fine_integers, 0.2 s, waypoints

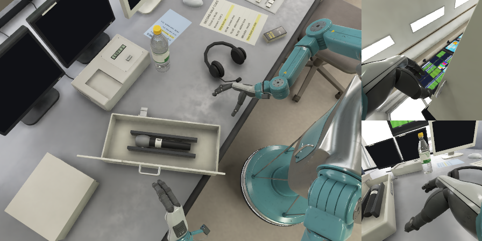R 484 17 788, 26 78 -57, 95 -32 0, 96, tips 15 -12 123, 21 106 124, 4 106 125. L 476 455 1000, 91 -34 -23, -14 27 -95, 41, tips 15 -19 125, 21 -75 125, 5 -75 125. Camera 377 473 1740, 21 -29 -93, -83 -56 -1
48394,1678,78816,-19428,-13955,-10126,9600,1466,-1218,12265,2098,10551,12410,390,10588,12524,47641,45546,100019,-9583,17360,-11819,4114,1511,-1870,12476,2132,-7489,12515,454,-7478,12525

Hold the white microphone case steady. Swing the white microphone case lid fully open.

50152,-1496,80511,-19417,-14095,-9980,9600,1470,-1245,12256,2089,10603,12465,396,10611,12521,45371,45278,102069,-9489,17626,-11429,4059,1500,-1858,12442,2121,-7505,12529,458,-7465,12530
